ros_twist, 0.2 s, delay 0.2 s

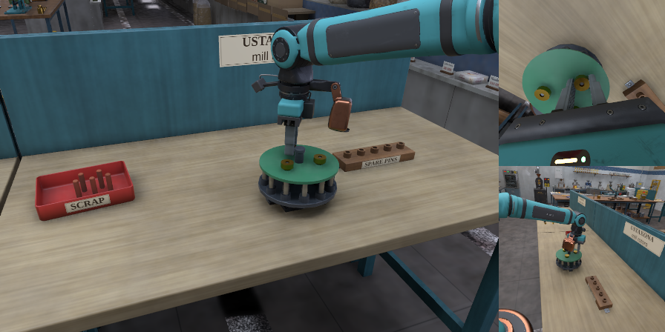R 635 -144 911, 0 0 -100, 38 -93 0, 26. Base. Camera 225 545 1294, 53 -70 -48, -79 -61 0

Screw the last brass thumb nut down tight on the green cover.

twist: {linear: {x: 0.000, y: -0.003, z: 0.000}, angular: {x: 0.00, y: 0.00, z: 1.98}}
gripper: {position: 0.041}
cmd_vel: {linear: {x: 0.000, y: 0.000}, angular: {z: 0.00}}
